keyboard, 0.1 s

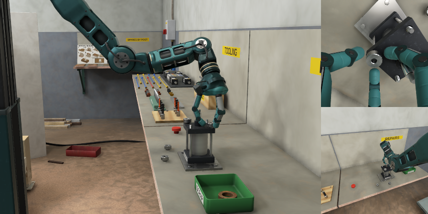R 165 287 1189, 0 100 0, -40 0 92, 36, tips 0 -27 152, 22 13 152, -23 13 152. Base. Camera 433, 0 20 98, 100 1 0

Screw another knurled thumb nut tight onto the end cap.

> r3
